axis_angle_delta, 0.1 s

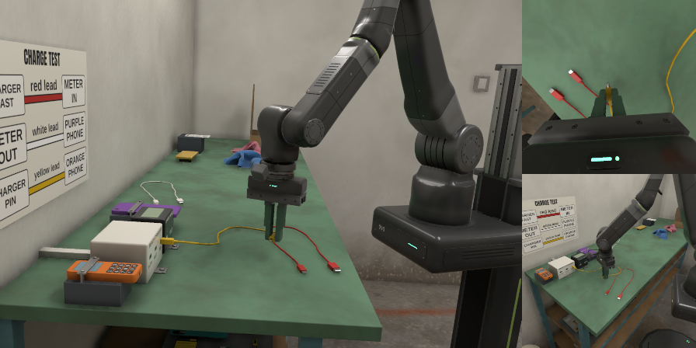R 521 61 55, 0 0 -100, 78 -63 0, 10. Base. Camera 849 893 368, -32 -92 -21, -95 32 6

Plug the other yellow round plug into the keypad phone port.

position: 4.4 3.1 1.2; rotation: 0.00 0.00 -1.00 17.1; gripper: 0.0
base: 0.0 0.0 0.0
